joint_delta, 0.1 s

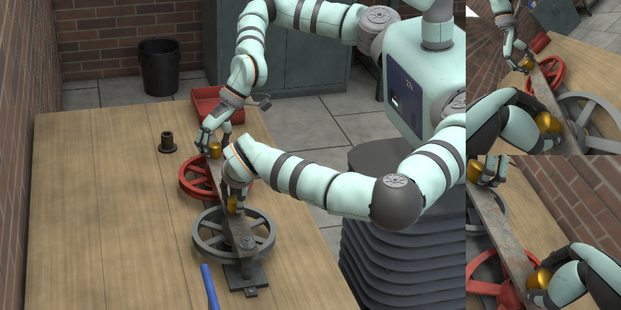R joints 89 61 -80 117 76 -73 89, 516 -108 113, -1 0 -100, 95 31 -1, 25, tips 13 21 104, 18 58 106, 3 58 105. L joints 81 60 -69 96 126 -65 -18, 517 113 113, 0 1 -100, -15 99 1, 25, tips 14 -21 104, 19 -59 105, 3 -58 105. Torso joints 216. Base. Camera 767 1246 970, -18 -83 -53, -98 21 0

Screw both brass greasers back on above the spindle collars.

R558428451489570270883485t504521494i499482495m501491497 L503421533363684275264485t499478493i498519494m501509498 B500500500
